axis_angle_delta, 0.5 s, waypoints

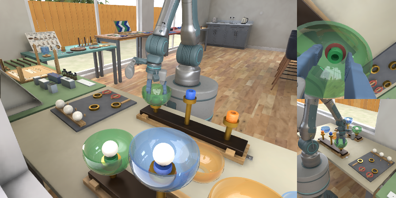R 370 139 114, 9 -6 -99, 79 -60 10, 64. Base. Camera 737 805 484, -43 -79 -44, -88 47 1

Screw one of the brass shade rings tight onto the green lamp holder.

position: 0.6 -1.0 9.3; rotation: -0.01 -0.03 1.00 8.3; gripper: 6.4
base: 0.0 0.0 0.0
